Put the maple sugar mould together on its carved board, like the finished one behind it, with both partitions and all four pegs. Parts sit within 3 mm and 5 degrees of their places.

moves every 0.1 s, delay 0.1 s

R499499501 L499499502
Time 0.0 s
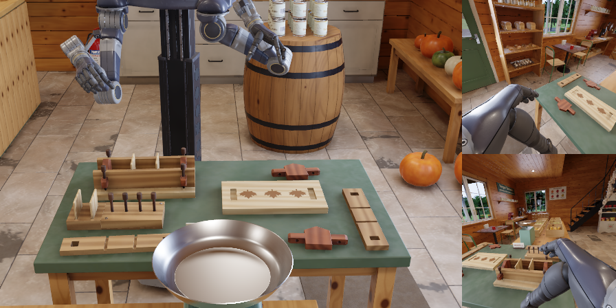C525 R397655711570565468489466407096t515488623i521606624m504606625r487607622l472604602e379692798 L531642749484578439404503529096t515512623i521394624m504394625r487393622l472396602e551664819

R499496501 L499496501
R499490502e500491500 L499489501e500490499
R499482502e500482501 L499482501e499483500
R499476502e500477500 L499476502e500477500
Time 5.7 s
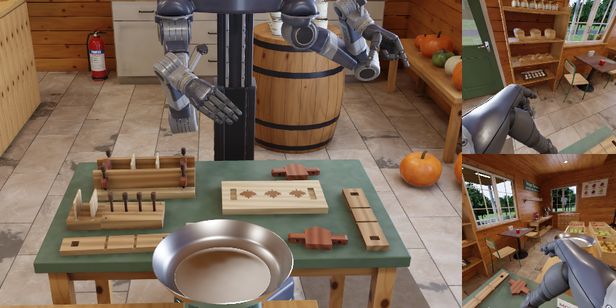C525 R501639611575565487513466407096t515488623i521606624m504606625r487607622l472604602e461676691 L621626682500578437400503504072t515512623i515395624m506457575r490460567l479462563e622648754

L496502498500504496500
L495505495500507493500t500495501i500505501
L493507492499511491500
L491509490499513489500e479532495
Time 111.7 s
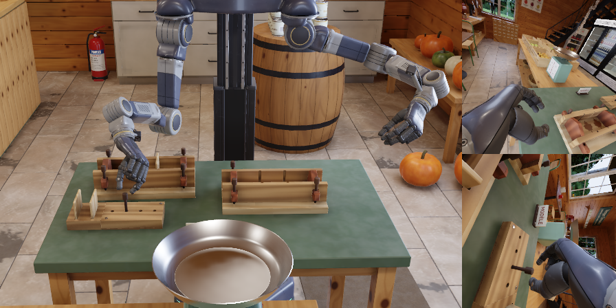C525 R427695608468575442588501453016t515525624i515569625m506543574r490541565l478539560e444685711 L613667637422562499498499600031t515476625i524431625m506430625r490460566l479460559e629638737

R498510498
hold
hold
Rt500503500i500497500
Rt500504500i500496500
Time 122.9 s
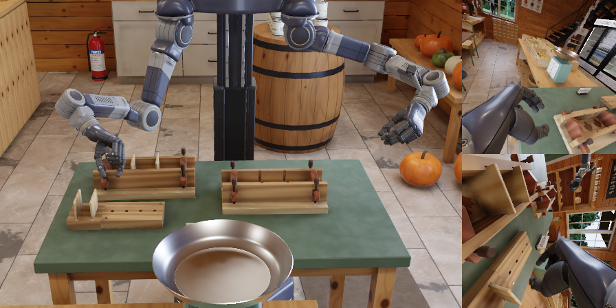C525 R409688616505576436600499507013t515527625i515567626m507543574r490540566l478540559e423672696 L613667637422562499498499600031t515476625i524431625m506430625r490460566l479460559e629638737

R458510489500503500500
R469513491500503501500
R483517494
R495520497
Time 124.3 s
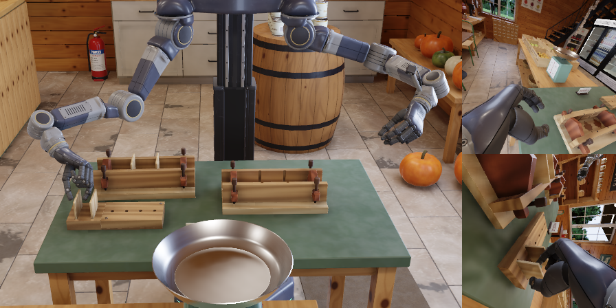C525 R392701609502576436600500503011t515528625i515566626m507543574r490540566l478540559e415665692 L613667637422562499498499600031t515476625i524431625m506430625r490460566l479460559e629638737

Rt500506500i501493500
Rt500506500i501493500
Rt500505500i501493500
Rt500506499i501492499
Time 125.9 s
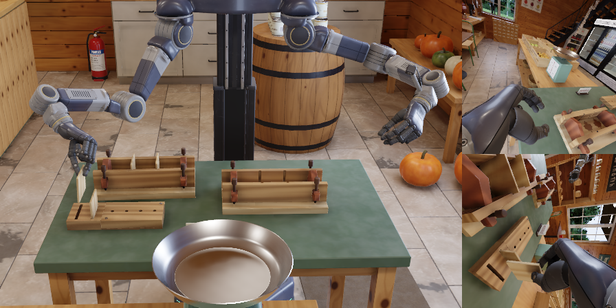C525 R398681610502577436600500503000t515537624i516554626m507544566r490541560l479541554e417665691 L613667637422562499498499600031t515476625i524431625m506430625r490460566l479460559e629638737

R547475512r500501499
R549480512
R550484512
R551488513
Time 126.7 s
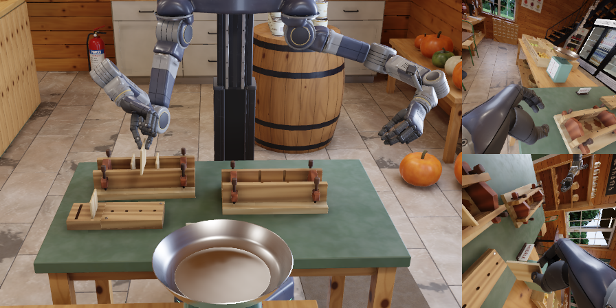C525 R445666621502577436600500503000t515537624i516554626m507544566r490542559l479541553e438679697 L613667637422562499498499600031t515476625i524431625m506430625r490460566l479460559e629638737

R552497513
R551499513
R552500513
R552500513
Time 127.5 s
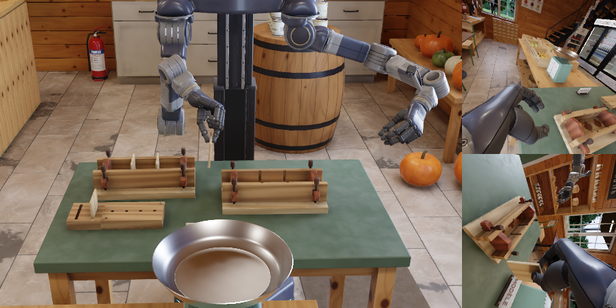C525 R489666631501577436600500502000t515537624i516554626m507544566r490542559l479541553e450684705 L613667637422562499498499600031t515476625i524431625m506430625r490460566l479460559e629638737

R551508513
R550510513
R547513512
R542517511
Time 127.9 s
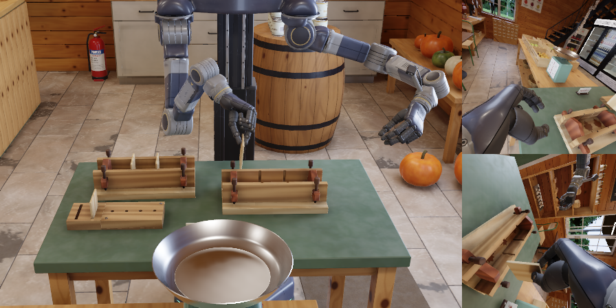C525 R512671636501577436600501502000t515537624i516554626m507544566r490542559l479541553e455685707 L613667637422562499498499600031t515476625i524431625m506430625r490460566l479460559e629638737

R530520509
R514520506
R503514502
R500507501
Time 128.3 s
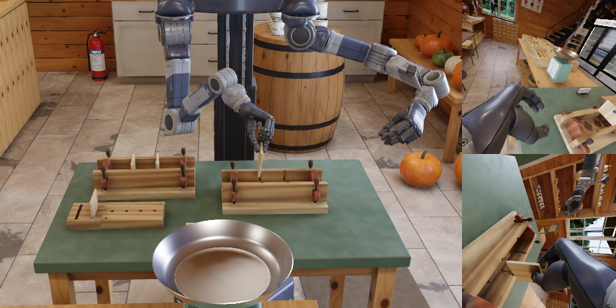C525 R523680639501577436600500502000t515537624i516554626m507544566r490542559l479541553e456686712 L613667637422562499498499600031t515476625i524431625m506430625r490460566l479460559e629638737

R499501501
hold
hold
R498500501499498497500
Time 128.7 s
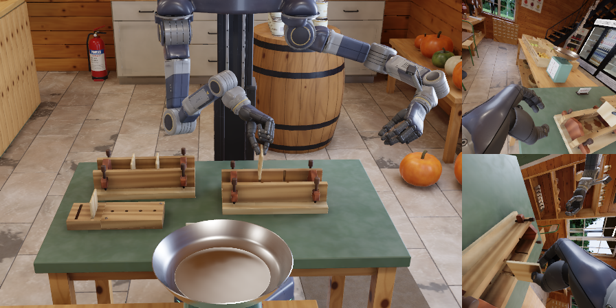C525 R523680639501577436600500502000t515537624i516554626m507544566r490542559l479541553e456686712 L613667637422562499498499600031t515476625i524431625m506430625r490460566l479460559e629638737

R498501501498497495500
R497502501497497495500
R497502501498498495500
R498502501499499496500
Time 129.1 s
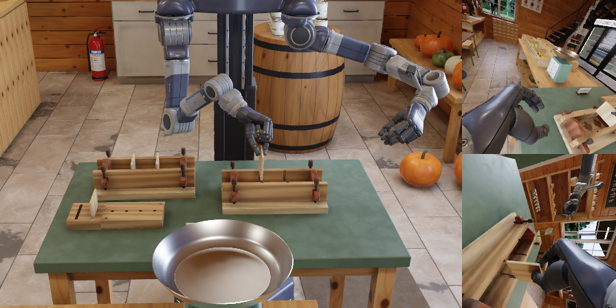C525 R523681639509575434600493506000t515537624i516554626m507544566r490542559l479541553e455688717 L613667637422562499498499600031t515476625i524431625m506430625r490460566l479460559e629638737

hold
R499501501
R499502501
R499503501
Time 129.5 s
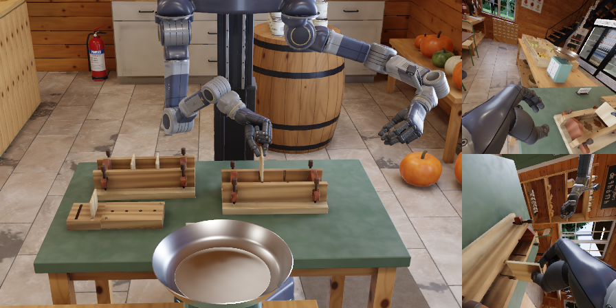C525 R523682639511574434599492507000t515537624i516554626m507544566r490542559l479541553e454688718 L613667637421562499498499600031t515476625i524431625m506430625r490460566l479460559e629638737

R499505501
R499506501
R499505501
hold
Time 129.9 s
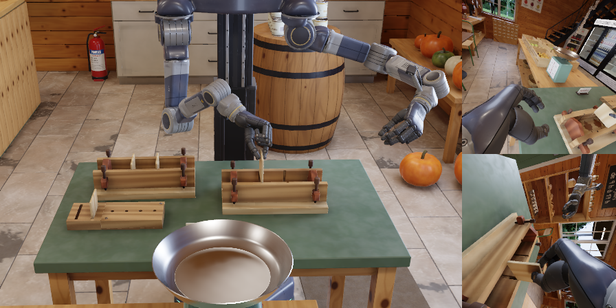C525 R523684639511574434599492507000t515537624i516554626m507544566r490542559l479541553e454688720 L613667637422562499498499600031t515476625i524431625m506430625r490460566l479460559e629638737

hold
hold
R498506501
R498512501
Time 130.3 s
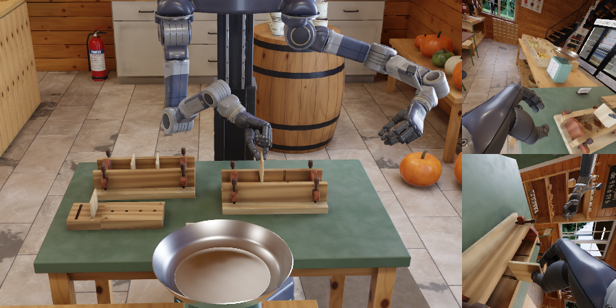C525 R523685639511574434599492507000t515537624i516554626m507544566r490542559l479541553e454688720 L613667637422562499498499600031t515476625i524431625m506430625r490460566l479460559e629638737

R499515501
R499516501499500500500
R499515501
R499515501
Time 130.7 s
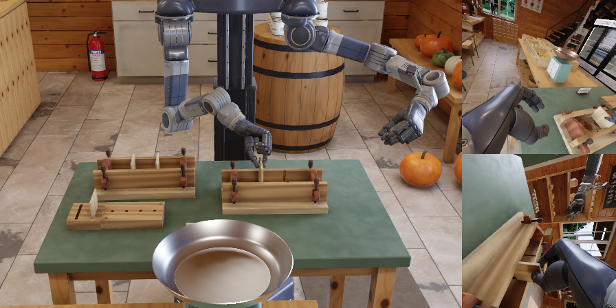C525 R523692639511574433599492507000t515537624i516554626m507544566r490542559l479541553e453689724 L613667637422562499498499600031t515476625i524431625m506430625r490460566l479460559e629638737

R499514501
R499512501
R499507501
R499502501
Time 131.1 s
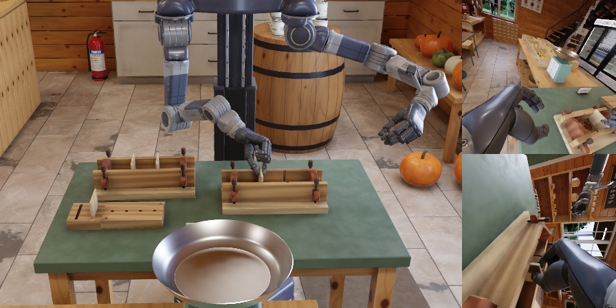C525 R523698639511574433599492507000t515537624i516554626m507544566r490542559l479541553e452689727 L613667637422562499498499600031t515476625i524431625m506430625r490460566l479460559e629638737

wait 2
R499499501t501503499i501496499
Rt501500500i500499500
Rt500499500i500501500
R499499501t500497500i500503500
Rt500496500i500504500
R499497501t500492500i499510499m500500502r500500502l500500501
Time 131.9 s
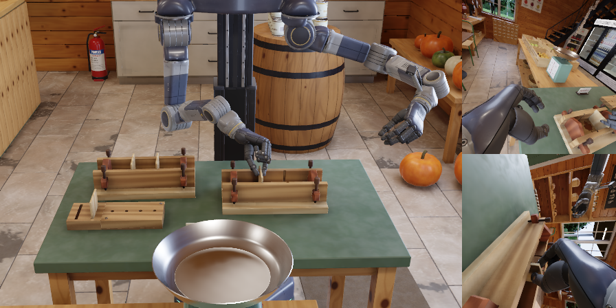C525 R523697639511574433599492507000t515534624i516556626m507544566r490542559l479541553e452689727 L613667637422562499498499600031t515476625i524431625m506430625r490460566l479460559e629638737

R499489503t500493500i499511499m500500505r500498503
R498481504t500496500i499508499m500500505r500498503l500500502
R496477504m500500505r500499503
R491477503499500501500m500500502l500500502
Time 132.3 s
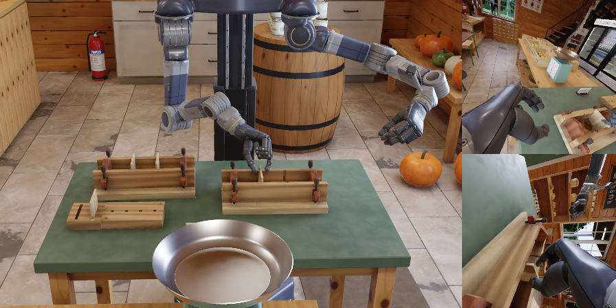C525 R523692640511574433599492507012t515527624i515566625m507544571r490540562l478541555e453689725 L613667637422562499498499600031t515476625i524431625m506430625r490460566l479460559e629638737

R476482499m499500502r500500502
R462489493498501501500r500500502l500500502
R453494490m500500501
R448496489499500501500r500501502
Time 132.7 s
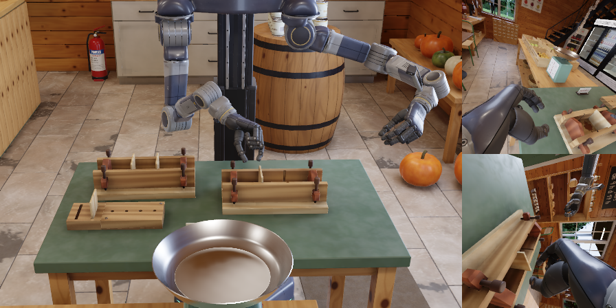C525 R511685638509572432600493506013t515527624i515567625m506543574r490540565l478541557e452689726 L613667637421562499498499600031t515476625i524431625m506430625r490460566l479460559e629638737

R447497488499500501500l500499501
R447499487499501501500l501498502
R447500487499501501500l501499502
R448500487
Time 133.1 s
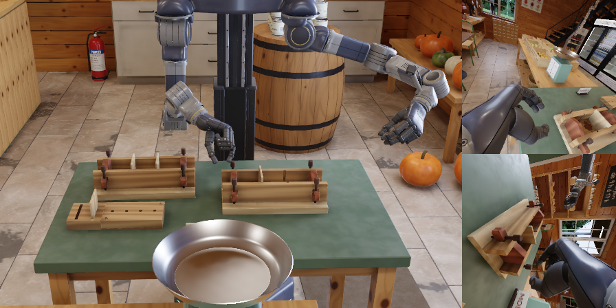C525 R488684632508571430600495506013t515527624i515567625m507543574r490541566l479539559e451689726 L613667637422562499498499600031t515476625i524431625m506430625r490460566l479460559e629638737

R448500487499501501500
R447500487
R447501487
R447502487499500501500
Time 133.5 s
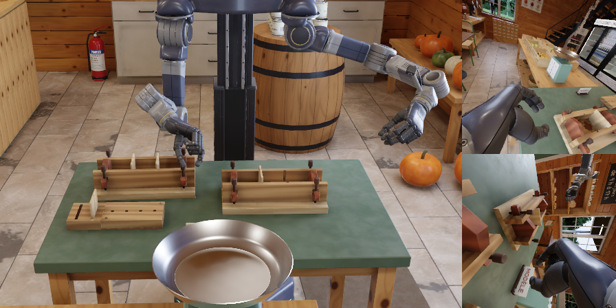C525 R465685626507571429600495505013t515527624i515567625m507543574r490541566l479539560e448688718 L613667637422562499498499600031t515476625i524431625m506430625r490460566l479460559e629638737

R447502487
R448502487499501501500
R448503487e486490477
R448504487499501501500
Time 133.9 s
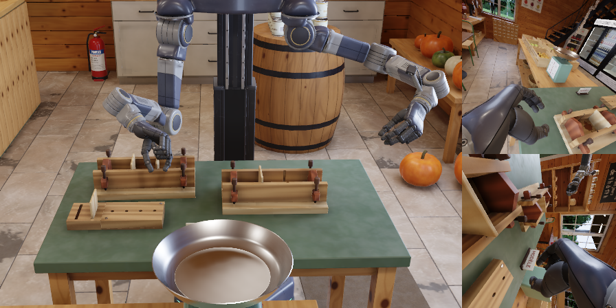C525 R442686620506569428600496505013t515527624i515567625m507543574r490541566l479539560e442685709 L613667637422562499498499600031t515476625i524431625m506430625r490460566l479460559e629638737

R448504486499501502500
R448505486
R448506487499501501500
R450507487498501501500
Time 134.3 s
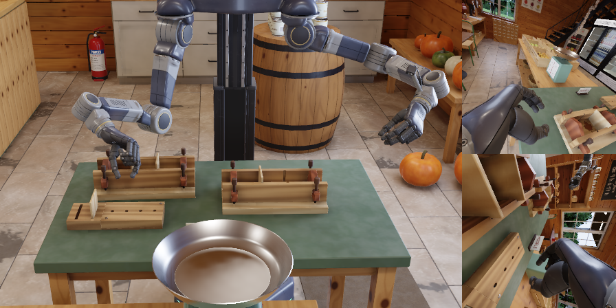C525 R420688613505569428600498505013t515527624i515567625m507543574r490541566l479539560e432678700 L613667637422562499498499600031t515476625i524431625m506430625r490460566l479460559e629638737

R458510489498501502500
R469514491
R484518493499501501500
R495520495
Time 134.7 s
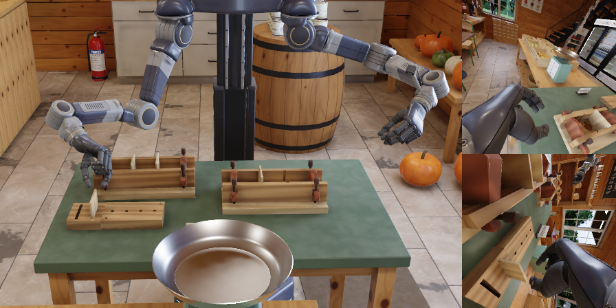C525 R403693608503567426600499504013t515527624i515567625m507543574r490541566l479539560e425673695 L613667637422562499498499600031t515476625i524431625m506430625r490460566l479460559e629638737

R500520497
R501517498
R500510500
hold
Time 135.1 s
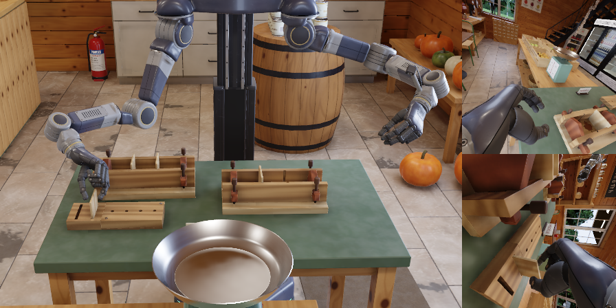C525 R403701607503567426600500503013t515527624i515567625m507543574r490541566l479539560e425673696 L613667637422562499498499600031t515476625i524431625m506430625r490460566l479460559e629638737

hold
hold
Rt500505500i500496500
hold
Rt500505500
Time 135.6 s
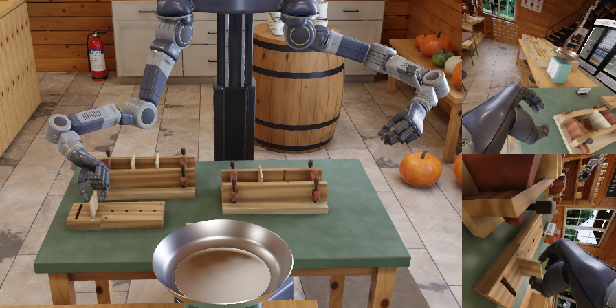C525 R403702607502567426600500503009t515530624i515565625m507543574r490541566l479539560e425673696 L613667637422562499498499600031t515476625i524431625m506430625r490460566l479460559e629638737

Rt500504500i500496500
Rt500504500
Rt500504500i500496500
Rt500504500i501496500
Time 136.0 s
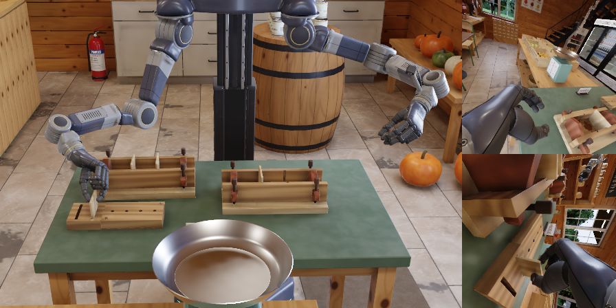C525 R403702607502567426600500503002t515535624i515561625m507543574r490541566l479539560e425673696 L613667637422562499498499600031t515476625i524431625m506430625r490460566l479460559e629638737

Rt500504500i501496500
Rt500504500i501496500
Rt500505500i500496500
Rt500503499i500498499r500500499
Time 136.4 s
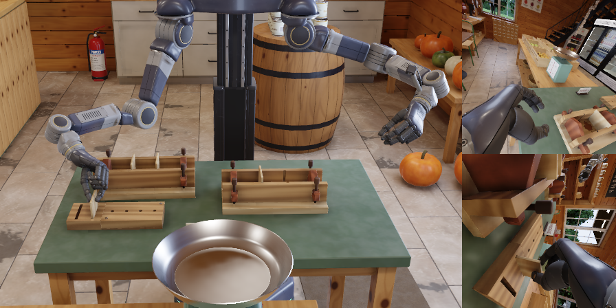C525 R403702607502567426600500503000t515539625i516557626m506543574r490541566l479539560e425673696 L613667637422562499498499600031t515476625i524431625m506430625r490460566l479460559e629638737

Rt500505498i500495498m500500497r500500497l500500498
R500494500i501495498
R500484500t500507498i501493498m500500497r500500497l500500497
R503476502m500500497r500500497
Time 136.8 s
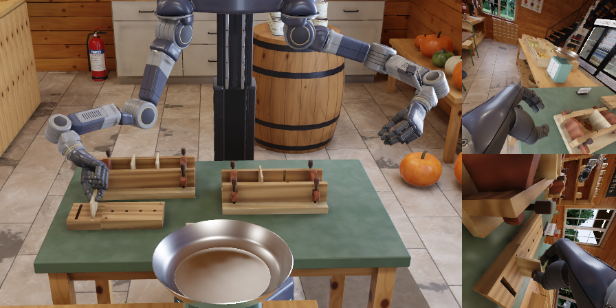C525 R403700606502567426600500503000t515540624i516557625m507544571r490541564l479539558e425673695 L613667637422562499498499600031t515476625i524431625m506430625r490460566l479460559e629638737

R509472503m500500497r500500497l500500498
R521475505t501506498m500500497r500500497l500501498
R536480508
R546484511
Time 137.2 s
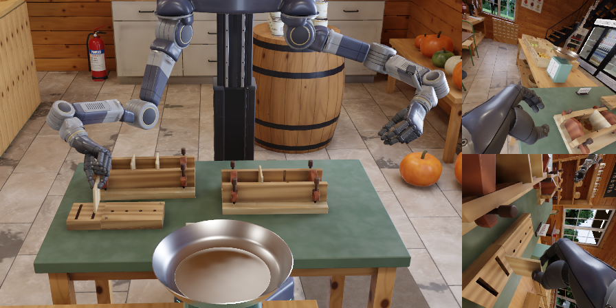C525 R408690607502567426600500503000t515540624i516557625m507544568r490540561l479540555e427674696 L613667637422562499498499600031t515476625i524431625m506430625r490460566l479460559e629638737

R550485512500500500500m500500499r499501499l500501499
R551487513
R552488513
R551489512
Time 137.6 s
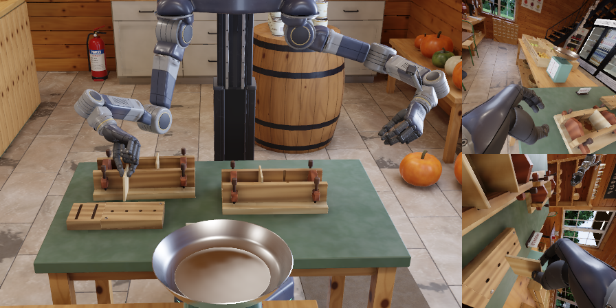C525 R429684612502567426600501503000t515540624i516556625m507544567r490541559l478541554e438681702 L613667637422562499498499600031t515476625i524431625m506430625r490460566l479460559e629638737

R551489511
R551490512500500499500
R551490512
R552491512
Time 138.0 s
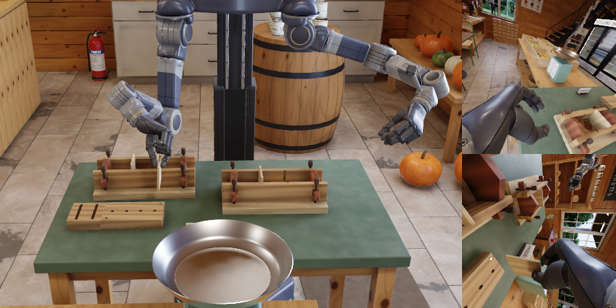C525 R455678618502567426600500502000t515540624i516556625m507544567r490541559l478541554e447686711 L613667637422562499498499600031t515476625i524431625m506430625r490460566l479460559e629638737

R551491513
R551492513
R551493512
R551493512
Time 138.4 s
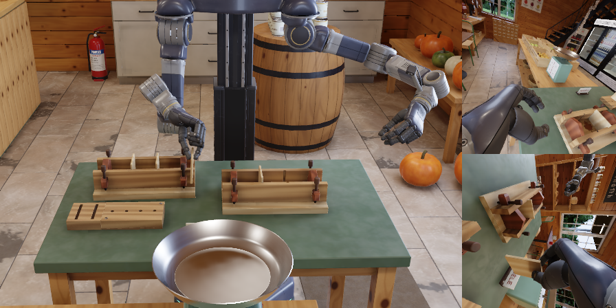C525 R475675622502567426600500502000t515540624i516556625m507544567r490541559l478541554e450687714 L613667637422562499498499600031t515476625i524431625m506430625r490460566l479460559e629638737

R551493512
R551494513
R552494513
R552496512
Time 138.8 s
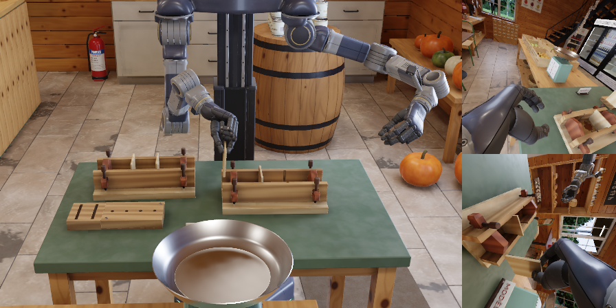C525 R499673627502567426600500502000t515540624i516556625m507544567r490541559l478541554e453687714 L613667637422562499498499600031t515476625i524431625m506430625r490460566l479460559e629638737

R552497512
R551499513
R551501513
R549505512
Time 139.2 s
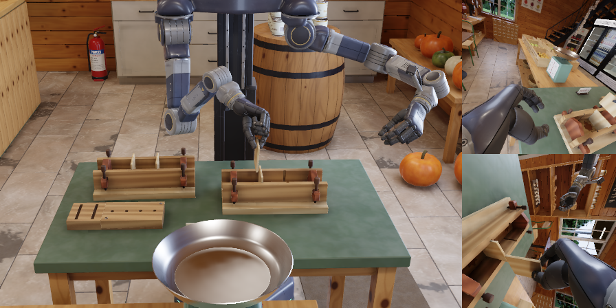C525 R525672633502567426600500502000t515540624i516556625m507544567r490541559l478541554e460685709 L613667637422562499498499600031t515476625i524431625m506430625r490460566l479460559e629638737

R544510511
R531515508
R514518505
R503514503
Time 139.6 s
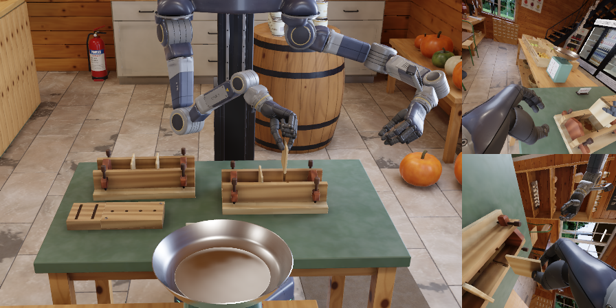C525 R542677636502567426600500502000t515540624i516556625m507544567r490541559l478541554e463684708 L613667637421562499498499600031t515476625i524431625m506430625r490460566l479460559e629638737

R499507502
hold
hold
hold
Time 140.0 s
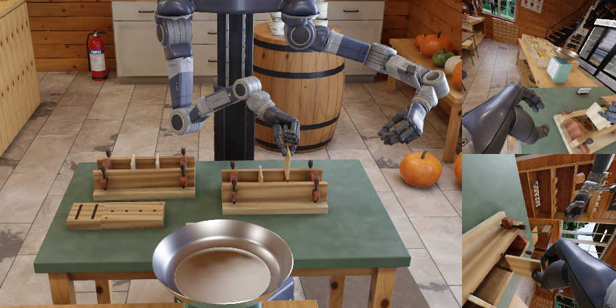C525 R542680637502567426600500503000t515540624i516556625m507544567r490541559l478541554e462685709 L613667637422562499498499600031t515476625i524431625m506430625r490460566l479460559e629638737

R498500501500500498500
R497501501500500497500
R496502501500500496500
R497502501
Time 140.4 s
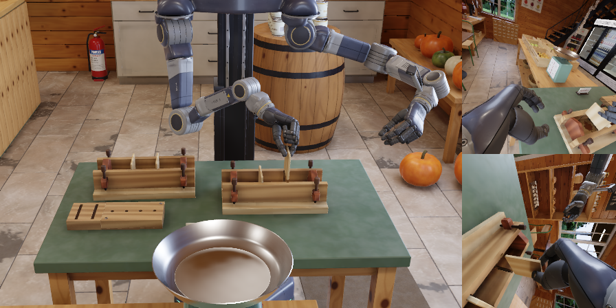C525 R542681637504567426600497503000t515540624i516556625m507544567r490541559l478541554e461685711 L613667637422562499498499600031t515476625i524431625m506430625r490460566l479460559e629638737

R498502501500500498500
R499503501
R499504501
R499505501
